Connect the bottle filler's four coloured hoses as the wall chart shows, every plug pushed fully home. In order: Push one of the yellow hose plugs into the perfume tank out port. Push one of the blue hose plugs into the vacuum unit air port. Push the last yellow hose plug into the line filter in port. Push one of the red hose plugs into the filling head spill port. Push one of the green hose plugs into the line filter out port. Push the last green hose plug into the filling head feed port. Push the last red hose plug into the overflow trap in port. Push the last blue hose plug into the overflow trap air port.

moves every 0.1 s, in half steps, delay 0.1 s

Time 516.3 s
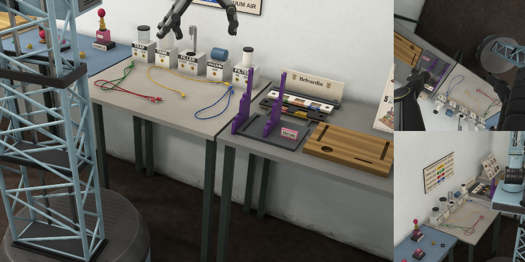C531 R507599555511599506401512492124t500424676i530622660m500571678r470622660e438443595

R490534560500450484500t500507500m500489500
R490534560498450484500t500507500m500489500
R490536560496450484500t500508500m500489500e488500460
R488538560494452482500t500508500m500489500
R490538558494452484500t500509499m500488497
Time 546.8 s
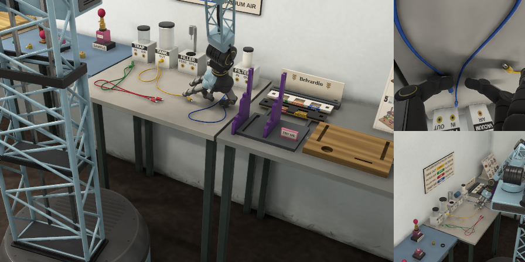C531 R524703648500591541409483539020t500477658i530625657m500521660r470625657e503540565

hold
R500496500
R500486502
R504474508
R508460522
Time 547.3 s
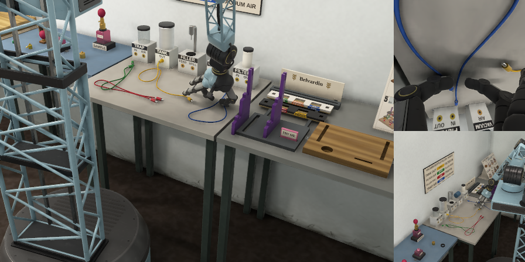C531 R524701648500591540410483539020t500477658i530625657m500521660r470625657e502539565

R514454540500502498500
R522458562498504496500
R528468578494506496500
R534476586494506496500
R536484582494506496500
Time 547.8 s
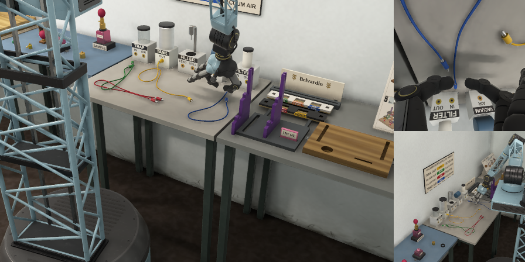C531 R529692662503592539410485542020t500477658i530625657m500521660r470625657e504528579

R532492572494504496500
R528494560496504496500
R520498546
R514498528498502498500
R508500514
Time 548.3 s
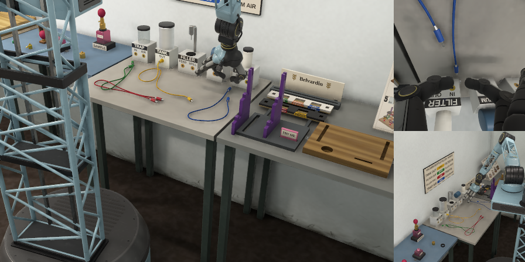C531 R536690677506593536412489545020t500477658i530625657m500521660r470625657e506524600

hold
hold
hold
hold
hold
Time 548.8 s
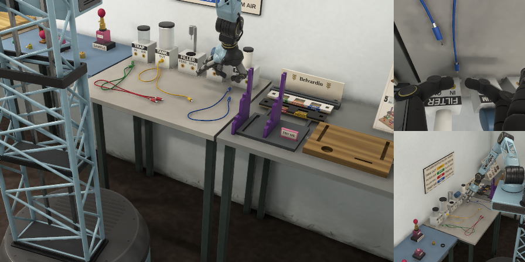C531 R536690678507593535412490546020t500477658i530625657m500521660r470625657e506524603

hold
hold
hold
hold
hold
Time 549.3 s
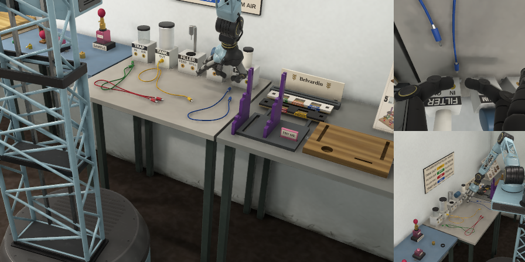C531 R536690678507593535412490545020t500477658i530625657m500521660r470625657e506524603

R496514490500494500500t500501500m500499500
R494530482500490500500
R494548480500486500500t500505498i500497503m500493497r500497503
R496552488500486500500t500501500i500500501m500499500r500501500
R496548496500490500500t500502499m500497499r500500501
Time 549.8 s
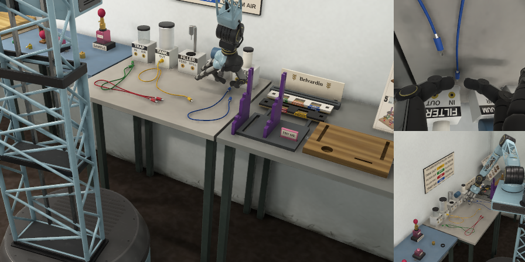C531 R535697675504594535408490539015t500479657i530624658m500517659r470624658e508530599

R498538496t500506497i500498502m500491496r500497503
R500524500t500499501i500501499m500501501r500500499
R500514500t500503499i500499501m500495499r500498502
R500506500t500498502i500502498m500505503r500502498
Rt500499501
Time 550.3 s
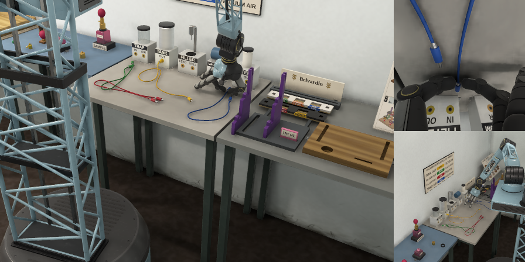C531 R535704675503594535407490536008t500482657i530623659m500513658r470623658e509539597

Rr500501499
Rt500501501m500499501
Rt500505501m500495500
Rm500495500
Rm500495500
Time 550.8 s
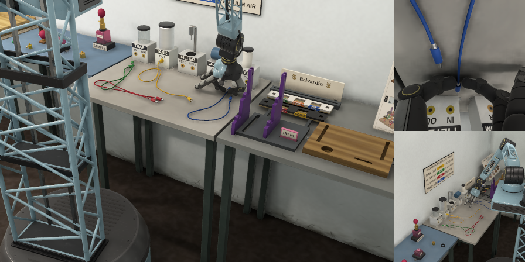C531 R535704675503594535407490536007t500484657i530622659m500514660r470623659e509539597

Rt500503500m500495500
Rt500503500m500495500
Rt500503500m500495500
Rt500499501m500498500
Rt500505497i500500499m500490494r500500499
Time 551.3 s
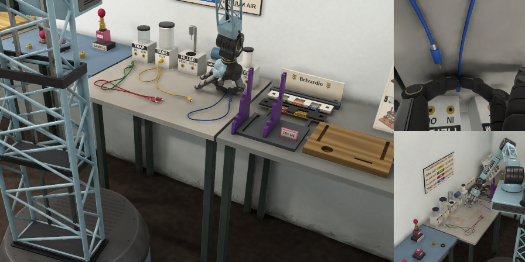C531 R535704674503594535407490536000t500487658i530622659m500509661r470623659e509539597

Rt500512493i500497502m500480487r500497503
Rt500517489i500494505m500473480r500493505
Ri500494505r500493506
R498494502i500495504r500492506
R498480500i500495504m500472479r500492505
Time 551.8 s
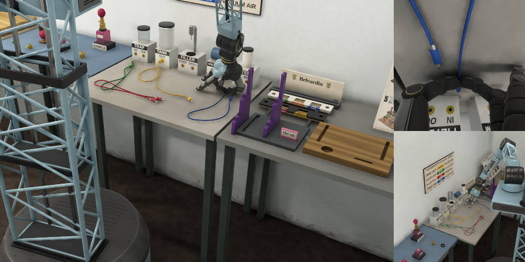C531 R535704675503594535407490536000t500488658i530615666m500509661r470615665e509539597

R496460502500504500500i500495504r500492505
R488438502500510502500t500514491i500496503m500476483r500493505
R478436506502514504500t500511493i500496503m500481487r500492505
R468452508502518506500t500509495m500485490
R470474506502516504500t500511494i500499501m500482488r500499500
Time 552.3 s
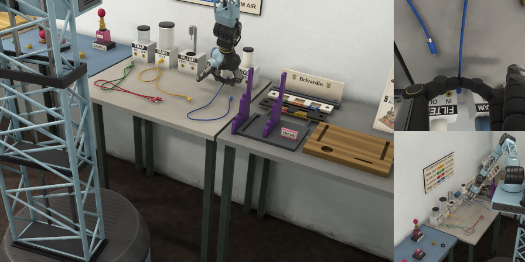C531 R532693675504593536410488543000t500488658i530607671m500508661r470603673e507528599

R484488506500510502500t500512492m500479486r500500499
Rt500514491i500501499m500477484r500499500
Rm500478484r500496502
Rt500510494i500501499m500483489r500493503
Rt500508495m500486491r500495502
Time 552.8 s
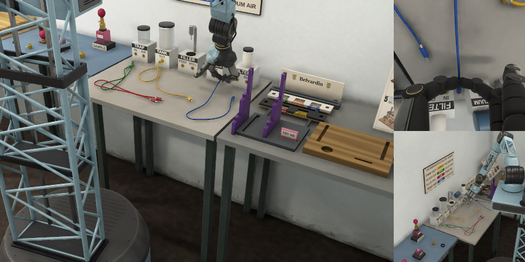C531 R529690676505593535414486548000t500488658i530603673m500508661r470599675e506521605

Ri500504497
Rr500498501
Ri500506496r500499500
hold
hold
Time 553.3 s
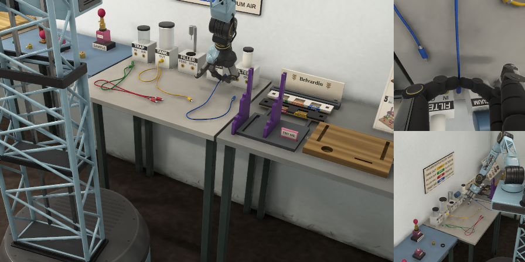C531 R529690676505593535413486548000t500488658i530601674m500508661r470594677e506521605

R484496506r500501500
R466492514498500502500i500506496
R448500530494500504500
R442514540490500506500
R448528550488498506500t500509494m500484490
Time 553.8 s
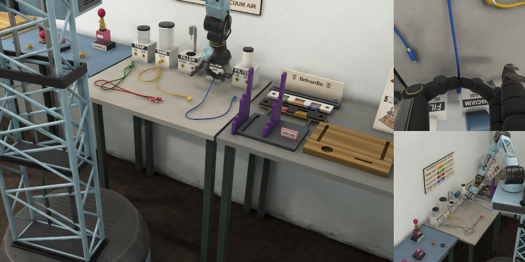C531 R522690680503594533414486549000t500488658i530602674m500508661r470595676e505518612

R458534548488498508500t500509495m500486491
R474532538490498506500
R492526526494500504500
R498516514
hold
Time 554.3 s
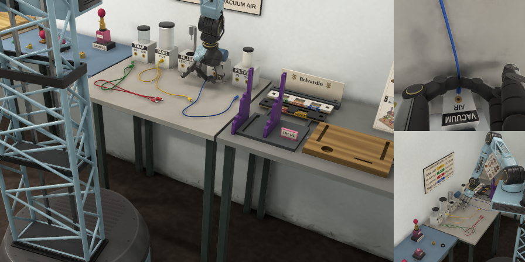C531 R514698689499597526414486549000t500488658i530603674m500508661r470595676e503522631

hold
hold
hold
hold
R506492508498498500500
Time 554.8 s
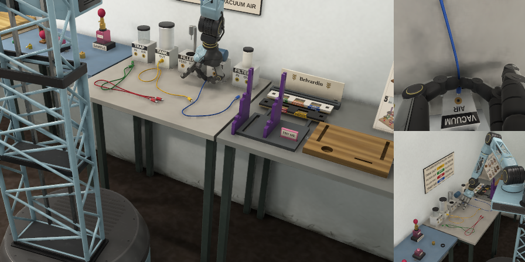C531 R514698689499597526414485549000t500488658i530603674m500508661r470595676e503523631

R510486516496496500500
R512488518t500509494m500484490
R508496510t500509495m500486491
R506500506
R504500506
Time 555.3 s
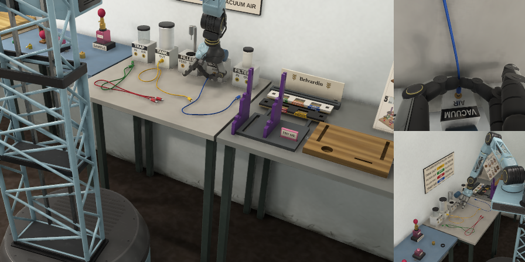C531 R516696692498597524413486548000t500488658i530603674m500508661r470595676e503523631

R502502506
R502502506
R502502508
R504500508
R504498508500492500500t500509494m500484490
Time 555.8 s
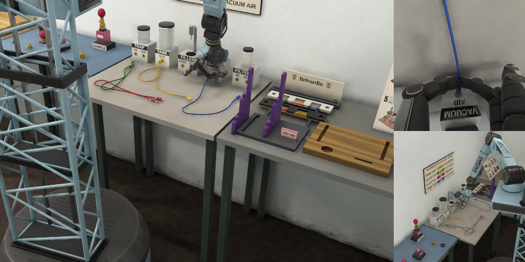C531 R517697693498597524413486548000t500488658i530603674m500508661r470595676e504524631

R504498506500484500500t500511493m500482488
R504498504500486500500t500513492m500479486
Rt500514491m500477484
Rt500516489m500475481
Rt500517488m500473479
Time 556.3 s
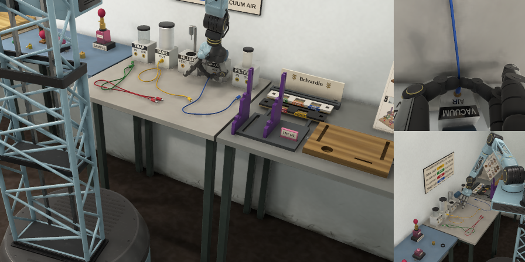C531 R517696693496597524410486541000t500488658i530603674m500508661r470595676e505526627

hold
R502500506
R504500510
R506500514
R510498520
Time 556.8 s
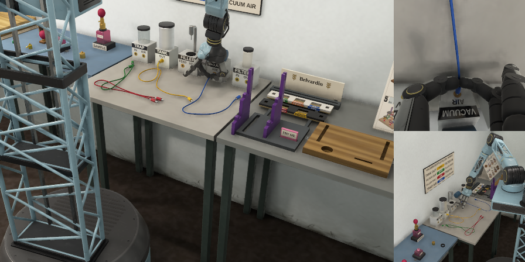C531 R518697694496597524410486541000t500488658i530603674m500508661r470595676e505526627

R510498520
R512496522
R512496524
hold
R508498516
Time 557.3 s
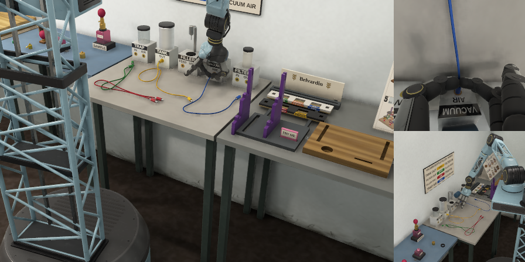C531 R518697695496597523410486541000t500488658i530603674m500508661r470595676e505527628

hold
hold
hold
R504498510
R502498504
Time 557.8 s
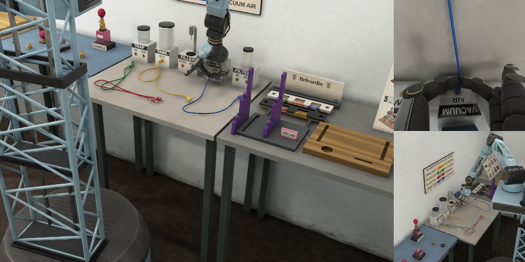C531 R518697695496597523410486541000t500488658i530603674m500508661r470595676e505527628

R500498502
R498498498
hold
hold
Rm500473480
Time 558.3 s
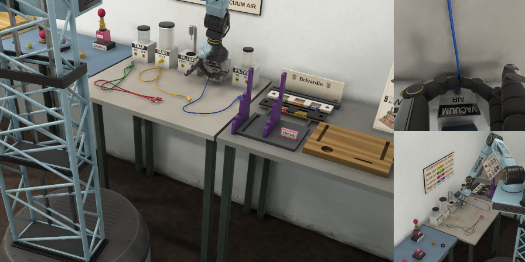C531 R518697695496597524410486541000t500488658i530603674m500508661r470595676e505526628

Rt500511492m500481486r500508496
Rt500500497i500513491m500496494r500517491
Rt500493500i500521484m500508498r500521487
Rt500492500m500510499r500518488
Rt500492501m500511501r500514489
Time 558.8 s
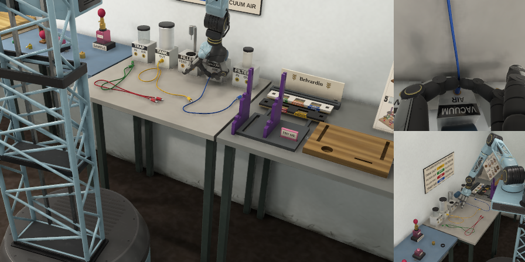C531 R518697695496597524410486541002t500485657i530613666m500511659r470612667e505526628

Rt500496500m500505501r500510492
Rt500499500i500507494
Rm500499500
hold
hold
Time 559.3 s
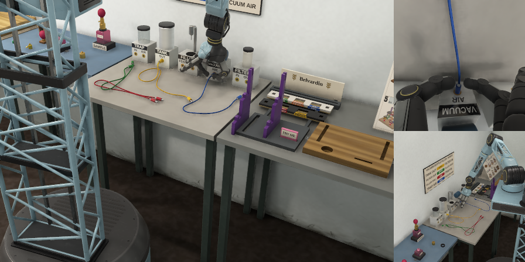C531 R518696695496597524410486541014t500480658i530623658m500518660r470625657e505526628

R498488498498500496500t500497500m500503500
R498474496498500494500
R496458498496500492500
R494456490496500490500
R482458474504500490500
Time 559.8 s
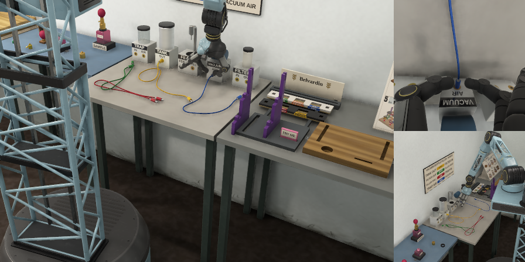C531 R518691694500597522409491541019t500478658i530625657m500520660r470625657e502519633

R466466456514504490500
R456478442518518492500e460448556
R456488444518534490500e456466580
R460496452514552492500
R468498456508564492500
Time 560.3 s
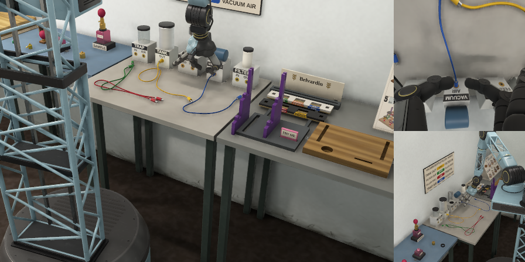C531 R509685683513594532416492554020t500477658i530625657m500521660r470625657e492505647

R474500460504572494500
R474502464502574496500
R474504468502574496500
R474504470502574496500e466512566
R476506472500574498500e466512560
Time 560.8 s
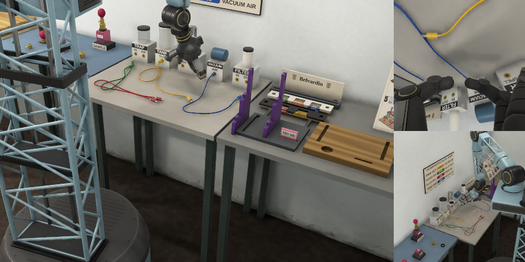C531 R504685673534591522463491593020t500477658i530625657m500521660r470625657e483505666

R476506474500574500500e466508556
R476508476500574502500e466508550
R478508478500574504500e468504544
R480510478500574506500e474502534
R480510480502574508500
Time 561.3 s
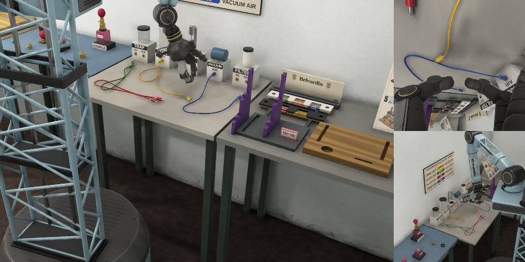C531 R499686666540592499526490596020t500477658i530625657m500521660r470625657e476507677

R480512482504572508500
R484512484504572506500
R486512486504568504500
R488512490502560500500
R494510492500546500500
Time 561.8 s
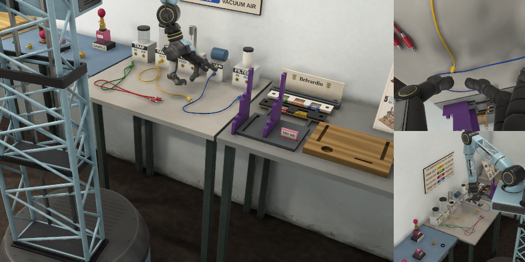C531 R494689661528594480577490563020t500477658i530625657m500521660r470625657e471508684

R496510498498534500500e460518550
R498506500498520500500
hold
hold
hold
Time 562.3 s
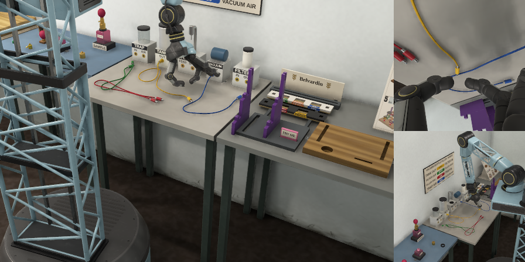C531 R493690660524594474589490545020t500477658i530625657m500521660r470625657e464511692

R500510498498492500500t500503500m500497500
R500522498498482498500t500503499m500497499r500499501
R500532496500476498500t500507497i500497502m500491496r500496504
R500536498500474500500t500501500i500500499m500499500r500500499
R498540498500474500500t500503499i500499501m500495498r500499501
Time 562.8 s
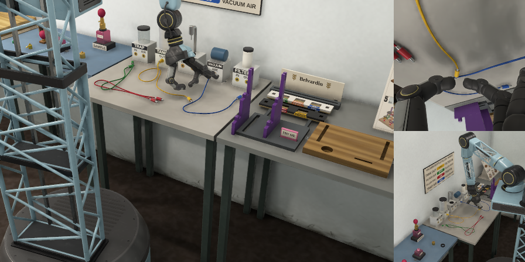C531 R494695659528593476583489555010t500481657i530623659m500515658r470623658e469514689

R498544502500478498500t500499501i500503498m500503502r500503497
R500538500500488498500t500499501r500505496
R500530500m500503502r500503497
R498520500
R500512498
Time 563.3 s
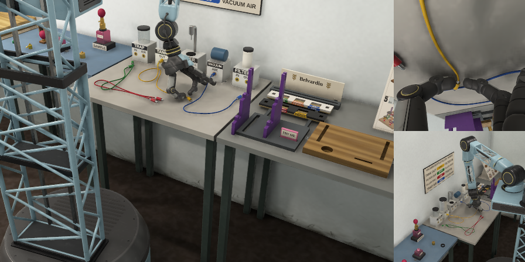C531 R493704659531593479575489565013t500481658i530625657m500517660r470624657e475524687

R502506498
hold
Rt500498502
Rt500502502m500497500
Rt500504501m500495500
